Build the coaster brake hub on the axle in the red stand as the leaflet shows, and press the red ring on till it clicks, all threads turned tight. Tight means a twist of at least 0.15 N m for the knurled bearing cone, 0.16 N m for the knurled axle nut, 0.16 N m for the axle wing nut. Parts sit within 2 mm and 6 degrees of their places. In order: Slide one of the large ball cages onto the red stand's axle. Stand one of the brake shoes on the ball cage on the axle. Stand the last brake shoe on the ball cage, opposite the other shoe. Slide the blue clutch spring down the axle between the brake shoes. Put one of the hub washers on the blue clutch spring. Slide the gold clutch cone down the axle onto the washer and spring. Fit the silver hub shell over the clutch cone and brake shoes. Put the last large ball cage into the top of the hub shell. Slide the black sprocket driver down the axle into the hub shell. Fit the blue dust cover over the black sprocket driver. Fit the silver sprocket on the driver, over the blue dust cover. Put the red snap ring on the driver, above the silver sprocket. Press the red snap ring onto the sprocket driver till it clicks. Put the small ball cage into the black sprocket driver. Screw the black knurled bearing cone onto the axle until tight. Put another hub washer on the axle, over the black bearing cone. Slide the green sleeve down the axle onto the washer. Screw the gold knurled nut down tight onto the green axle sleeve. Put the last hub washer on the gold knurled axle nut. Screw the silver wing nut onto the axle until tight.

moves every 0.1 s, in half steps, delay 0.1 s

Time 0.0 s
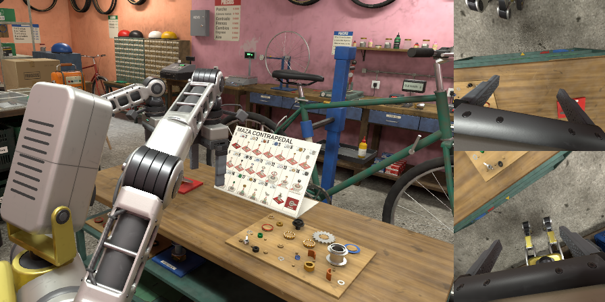C518 R488583448500600500554500416110e470558385 L443597529500600500446500584110e384569497

hold
R500496500 L500496500
R500486500e500486500 L500486500e500486500
R500474500e501470497 L500474500e498472501
R500462500e500460500 L500462500e500460500
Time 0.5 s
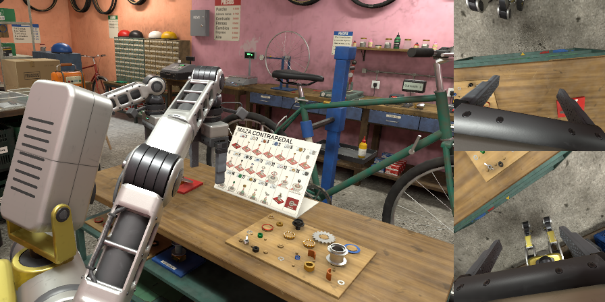C518 R488580448500600500554500416110e470557386 L443595529500600500446500584110e385568497

R500452500e499462505 L500452500e503456498
R500448500e500464507 L500448500e505456497
R500454500e500462504 L500454500e502458499
R500460500e500460500 L500460500e500460500
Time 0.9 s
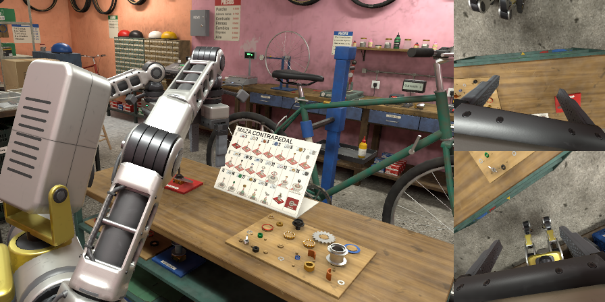C518 R488570448500600500554500416110e470549387 L443585529500600500446500584110e385558497

R500462500e500460500 L500462500e500460500
R500460500e500460500 L500462500e500460500
R500460500e500460500 L500460500e500460500
R500462500e500460500 L500460500e500460500
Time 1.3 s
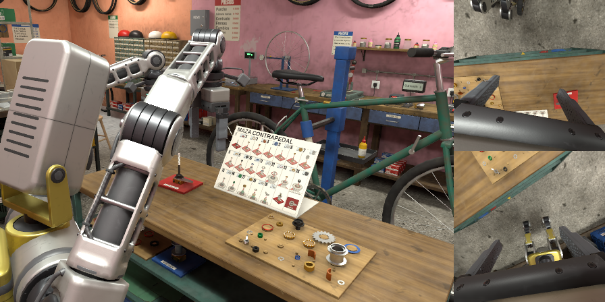C518 R488560448500600500554500416110e470538387 L443575529500600500446500584110e385547496

R500464500e500460500 L500462500e498462501
R500462500e500460500 L500462500e498462501
R500460500e500460500 L500462500e500460500
R500460500e500460500 L500462500e500460500
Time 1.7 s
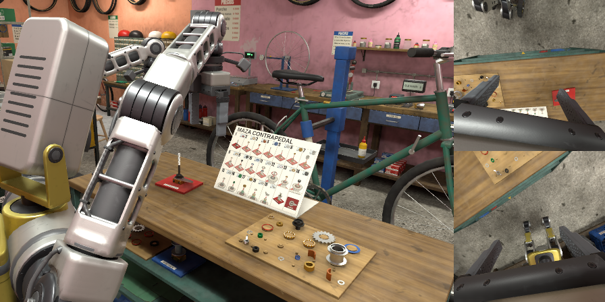C518 R488553448500600500554500416110e470531387 L443567529500600500446500584110e385541497

R500466500e501458497 L500466500e498462501
R500476500e501456490 L500476500e493466504
R500488500e502474492 L500488500e495482503
Re501492497
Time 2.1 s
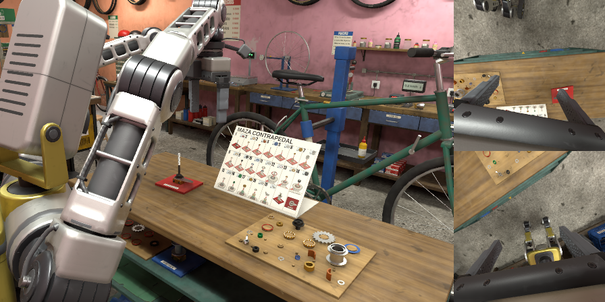C518 R488546448500600500554500416110e470522386 L443561529500600500446500584110e384533497

hold
hold
R500498500
hold
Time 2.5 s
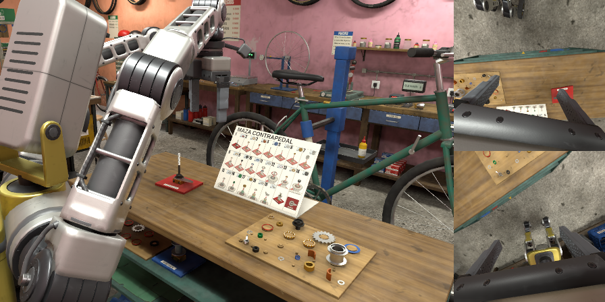C518 R488546448500600500554500416110e470521385 L443561529500600500446500584110e384532497

B494500508
B483500523
R495498499 L493498500 B470499541
R490496499 B461498555
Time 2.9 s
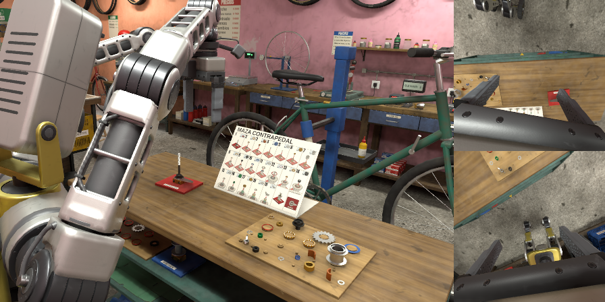C518 R479546450500600500560500420110e464522386 L429561528500600500440500580110e372532492

B456497561
B456498560
R502500499 B462498553
B473499539
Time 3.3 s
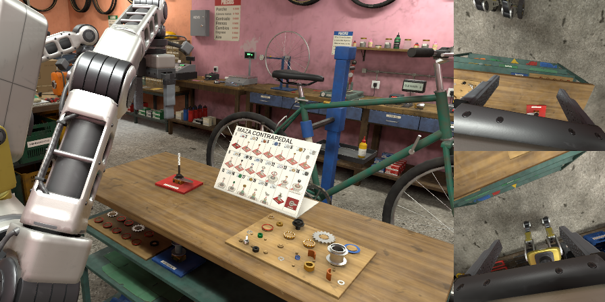C518 R454546450500600500572500430110e452522385 L392561519500600500428500570110e346532477

B486499520
R509502502 B500500508
L507502504 B513500509
B525500519
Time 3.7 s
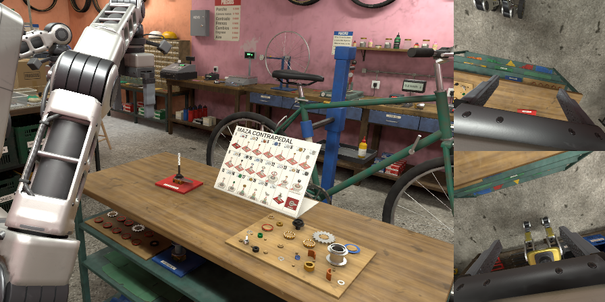C518 R447546450500600500576500435110e446521384 L381561515500600500424500565110e333532468

B535501530
L499502502 B544502540
R499502504 B552502547
B559503553
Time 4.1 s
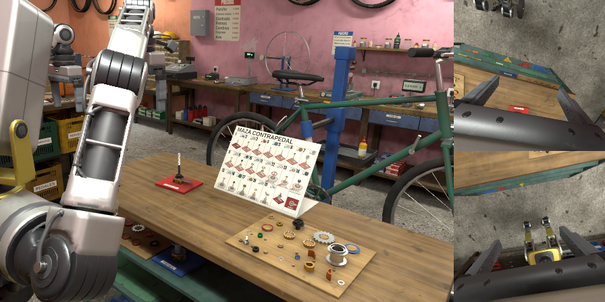C518 R449546469500600500582500442110e454521400 L377561527500600500418500557110e334532474

L500500502 B563503556
B565504558
B565504558
B563504556
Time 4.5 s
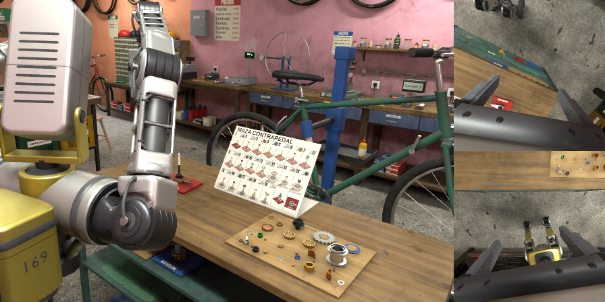C518 R447546501500600500590500457110e464522433 L366561546500600500410500543110e333532486

B558503552
B552502547
B544501540
R500498498 B535501532
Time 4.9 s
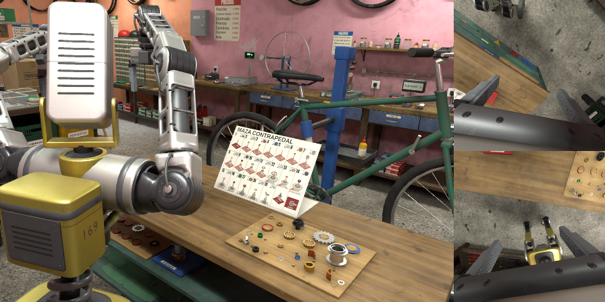C518 R441546529500600500596500472110e468522466 L354561561500600500404500528110e331532497

B524501522
L500498498 B513500511
R501498494 L503498497 B503500501
B499500492
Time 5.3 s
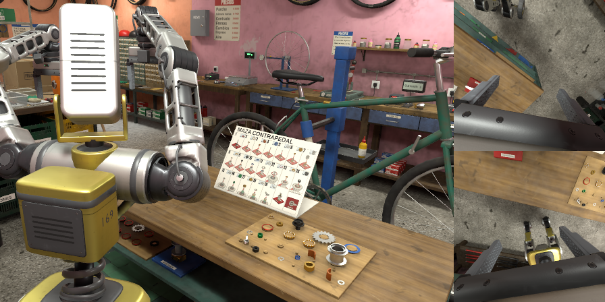C518 R438546539500600500597500477110e468522481 L349561566500600500403500523110e329532501

B499500483
R500500502 B500500475
B501500466
R502500500 L502500500 B501500458
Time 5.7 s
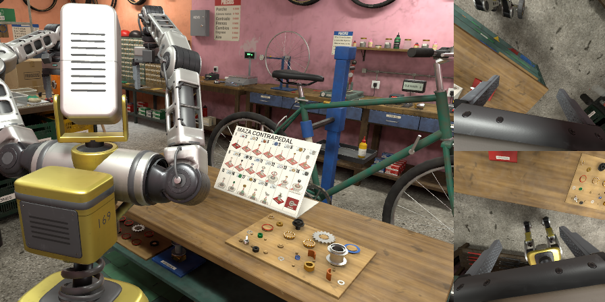C518 R445546537500600500595500470110e471521477 L359561570500600500405500530110e334532508

B501500451
L502500502 B500500445
R502500500 L502500502 B500500439
B500500433
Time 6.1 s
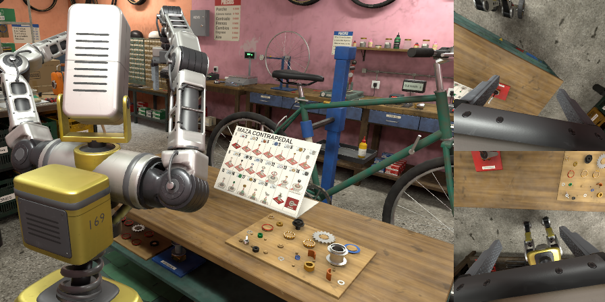C518 R459546533500600500590500457110e475521471 L378561578500600500410500543110e343532518

B500500428
B500500424
R500500498 B500500422
B500500420
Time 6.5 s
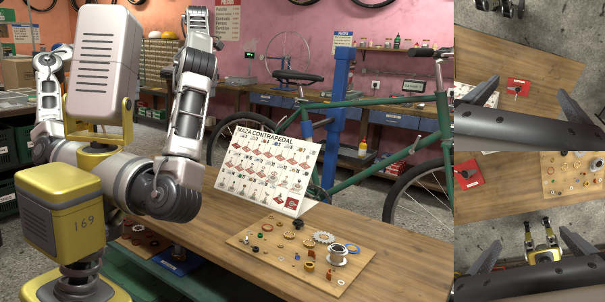C518 R479546522500600500578500438110e481521458 L410561584500600500421500562110e362532533

B500500418
B500500418
L502500499 B500500419
R500500500 B500500421
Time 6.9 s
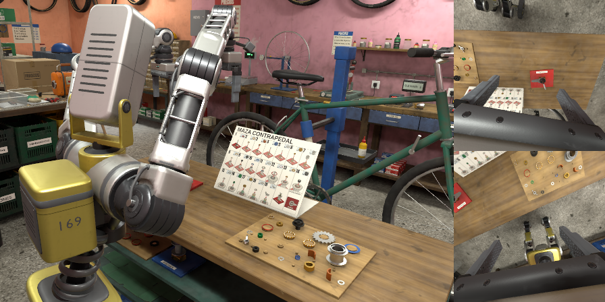C518 R497546505500600500561500421110e484521443 L446561582500600500439500579110e387532544

B500500424
B500500427
B500500431
L497500500 B500500437
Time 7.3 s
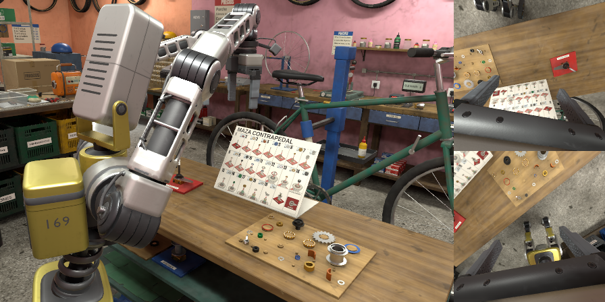C518 R510546486500600500541500409110e483521428 L479561573500600500459500591110e413532549

B500500443
B500500449
R499500501 L499500501 B500500456
B500500465
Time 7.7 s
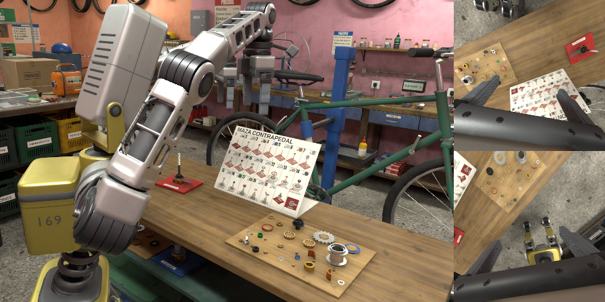C518 R517546470500600500525500403110e480521417 L500561561500600500475500597110e432532549

B500500473
L499500502 B500500481
L499500502 B500500489
R500500503
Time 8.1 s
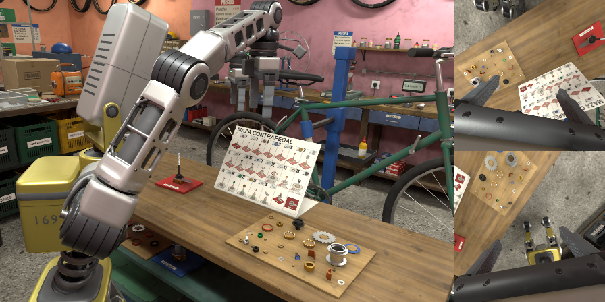C518 R519546463500600500517500402110e478521412 L509561555500600500482500598110e442532548

L499500502
L499500502
hold
hold
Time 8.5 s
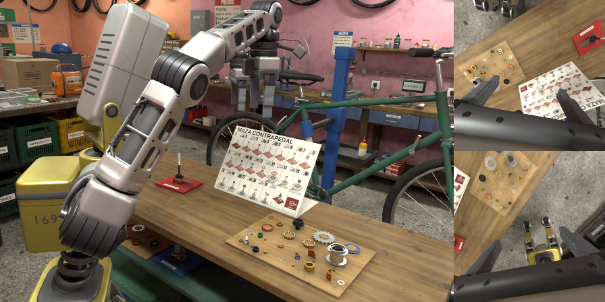C518 R519546463500600500518500402110e478522412 L509561555500600500482500598110e442532548

E501501
E516516
E541541
E564565
E570570
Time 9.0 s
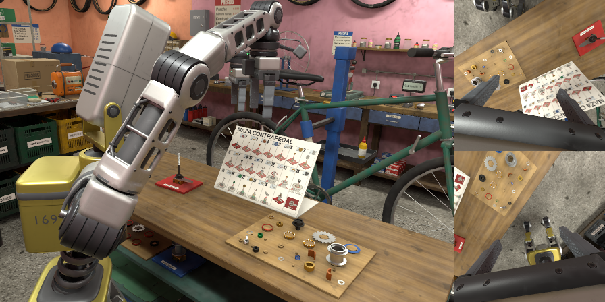C518 R519546463500600500518500402110e478522412 L509561555500600500482500598110e442532548

E553553
hold
hold
hold
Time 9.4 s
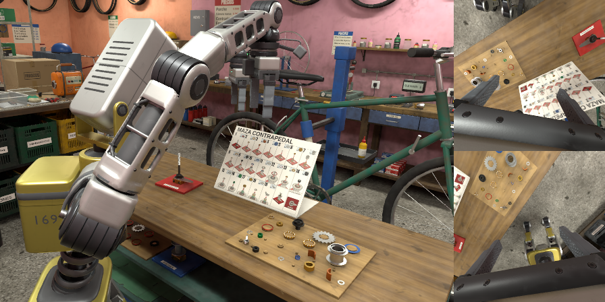C518 R519546463500600500518500402110e478522412 L509561555500600500482500598110e442532548

hold
hold
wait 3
L501498502502502499500
L502498503502506496500
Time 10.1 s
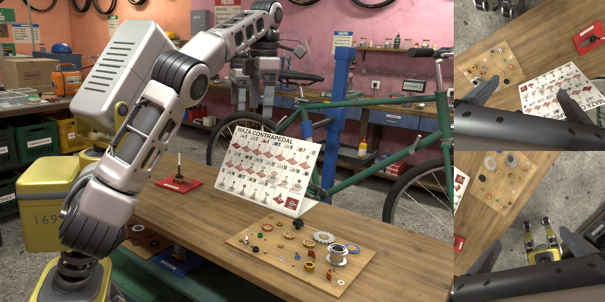C518 R519546463500600500518500402110e478522412 L509561555500600500483500598110e442532548

L502496503503510493500
L504494505504514492500
L505492506506518491500
L506490508507522490500e484496502
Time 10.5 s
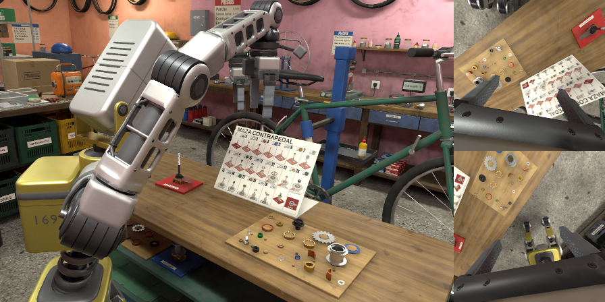C518 R519546463500600500518500402110e478522412 L510560556505600503491498600110e441532549

L507488510511526487500e480494500
L507486510514528485500e477498502
L508484511515532484500e476500505
L509480513517536483500e475500506
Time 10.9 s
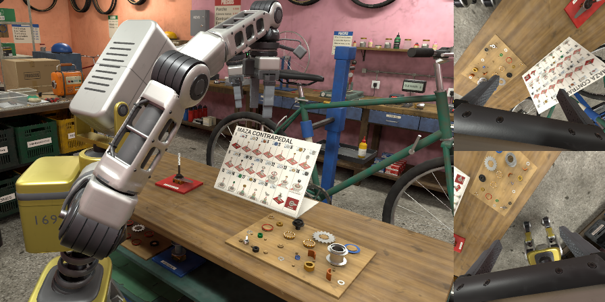C518 R519546463500600500517500402110e478522412 L511557558518598510514487598110e435532549

L511478515519540482500e470500507
L512474516525542480500e469502508
L515466524533544474500e461506511
L517454534543544467500e451514514
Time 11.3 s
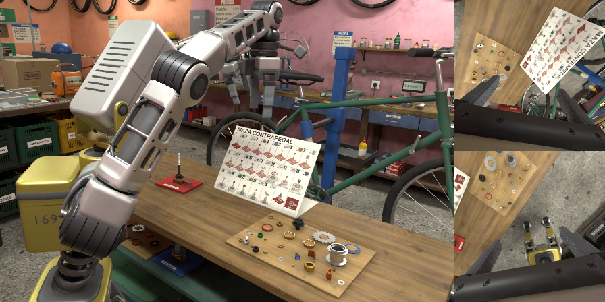C518 R519546463500600500518500402110e478521412 L514552561535592518537469588110e430532551

L518444542549540462500e446520517
L518434542554538459500e445524520
L518424532560538457500e445530520
L513416518566538458500e448536520
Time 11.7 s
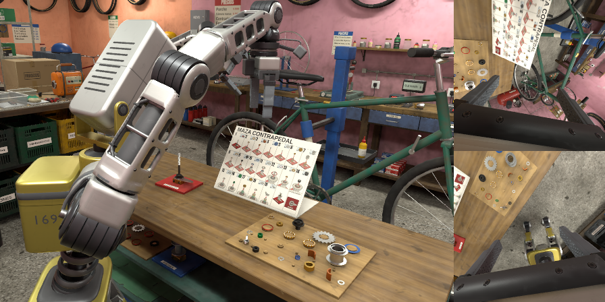C518 R519546463500600500518500402110e478521412 L518539570567567533544429555110e419536554

L507412507566534455500e451542521
L502414503553524447500e456548522
L501422502530514439500e469556525
L504432499513514436500e482558526
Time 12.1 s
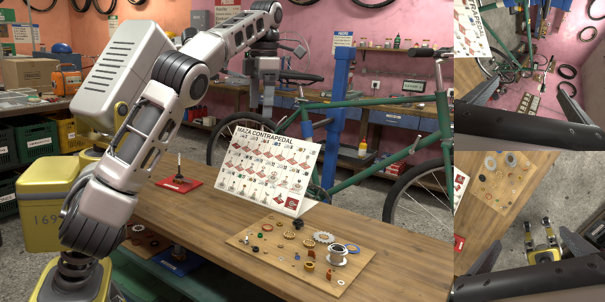C518 R519546463500600500517500402110e478522412 L519520572591521536519402510110e409545559

L506444495506516439500e493556525
L509454491507518448500e504550522
L508460487516518457500e512546521
L505468484527516463500e516544518
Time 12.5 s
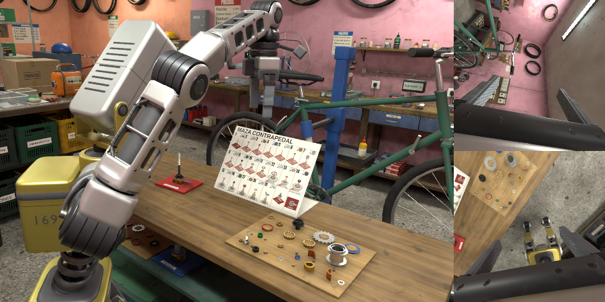C518 R519546463500600500518500402110e478522412 L520508570595479524478403503110e407556564

L493472490534512465500e513550518
L477472502541508465500e510560517
L470480507548506468500e512568516
L478496496552506473500
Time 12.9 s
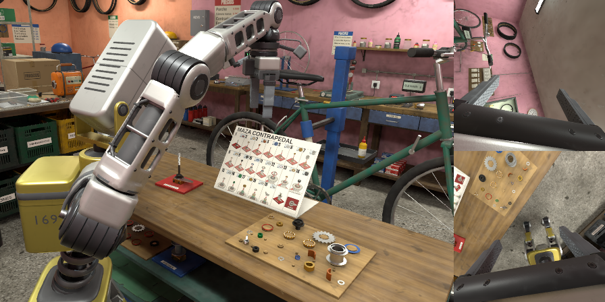C518 R519546463500600500518500402110e478522412 L518502569587451506453414480110e409567568

L491510477552508477500e531558512
L506524456556510482500e539554509
Re499498498 L527546441556512489500e546546506
L547566432554514496500e552536507
